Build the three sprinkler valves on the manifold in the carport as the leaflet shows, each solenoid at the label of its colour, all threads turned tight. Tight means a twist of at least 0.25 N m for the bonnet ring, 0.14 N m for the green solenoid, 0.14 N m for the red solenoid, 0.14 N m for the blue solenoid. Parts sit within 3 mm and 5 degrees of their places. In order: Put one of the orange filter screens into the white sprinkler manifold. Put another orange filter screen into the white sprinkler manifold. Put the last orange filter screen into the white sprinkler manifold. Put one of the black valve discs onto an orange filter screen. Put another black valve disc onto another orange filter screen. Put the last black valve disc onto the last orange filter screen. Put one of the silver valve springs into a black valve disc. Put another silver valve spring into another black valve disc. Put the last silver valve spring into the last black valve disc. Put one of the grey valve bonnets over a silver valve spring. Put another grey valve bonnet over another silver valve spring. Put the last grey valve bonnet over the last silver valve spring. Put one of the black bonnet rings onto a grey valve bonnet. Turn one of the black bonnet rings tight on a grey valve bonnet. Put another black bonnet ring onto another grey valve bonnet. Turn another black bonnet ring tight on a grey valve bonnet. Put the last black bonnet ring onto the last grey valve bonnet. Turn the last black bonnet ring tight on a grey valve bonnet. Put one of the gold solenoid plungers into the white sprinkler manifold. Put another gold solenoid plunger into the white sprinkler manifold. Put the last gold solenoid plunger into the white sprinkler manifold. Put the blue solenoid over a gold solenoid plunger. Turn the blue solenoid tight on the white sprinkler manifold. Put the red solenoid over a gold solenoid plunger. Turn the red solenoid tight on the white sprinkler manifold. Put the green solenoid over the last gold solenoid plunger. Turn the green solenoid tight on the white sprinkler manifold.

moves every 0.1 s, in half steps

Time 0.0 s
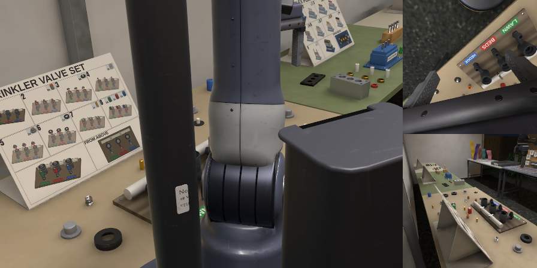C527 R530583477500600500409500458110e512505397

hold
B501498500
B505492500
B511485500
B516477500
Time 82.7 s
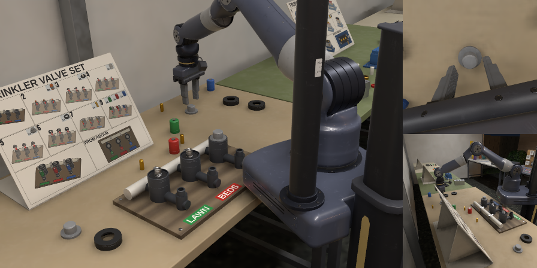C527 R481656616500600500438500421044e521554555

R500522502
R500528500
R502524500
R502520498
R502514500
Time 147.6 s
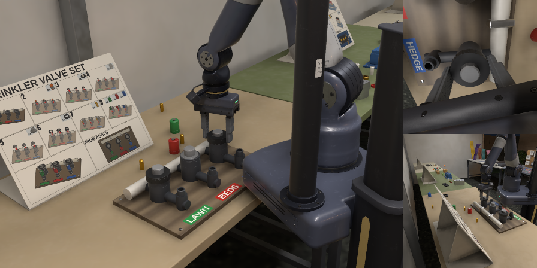C527 R503647527500600500417500555058e534512507

R502500504500612500500
R502500504500610500500
R502500504500610500500
R504500504500610500500
R504500502500608500500
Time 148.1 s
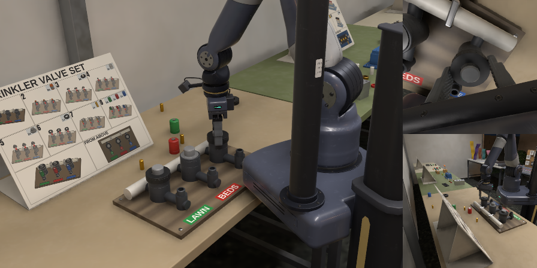C527 R503647527500600500506500600058e534513507

R504500502500592500500
R504498502500550500500
R504498502500516500500
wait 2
R502500500
hold
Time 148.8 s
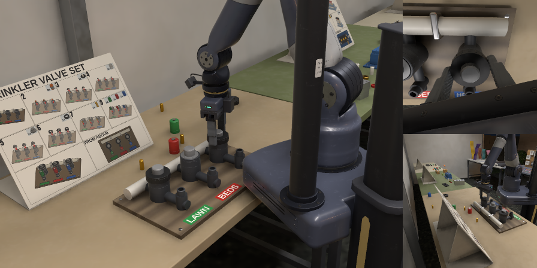C527 R503647527500600500537500593058e534513507

hold
hold
R502500500500500500510
R502500500500500500509
hold
R502498500
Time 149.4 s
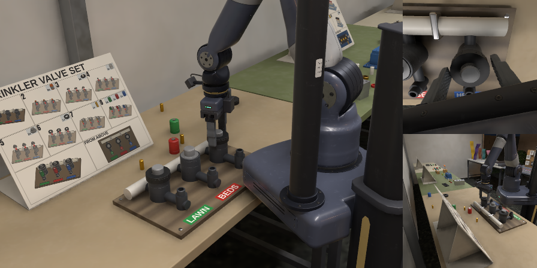C527 R503647527500600500537500593067e534513507

R502498500500490500500
R502498500500450500500
R502500502500410500500
R502500502500394500500
R502500500500390500500
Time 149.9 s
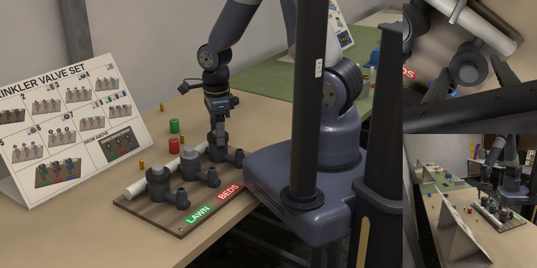C527 R503647527500600500472500596067e534513507

R502498498500388500500
R502498498500388500500
R502500500500390500500
R502500500500390500500
R502498500500392500500
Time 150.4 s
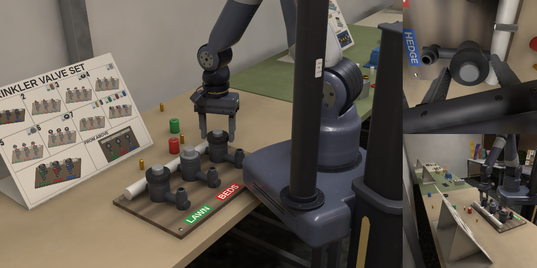C527 R503647527500600500403500523067e534513507

R502498500500392500500
R502500500500390500500
R500500500500388500500
R500500500500390500500
R502498500500390500500
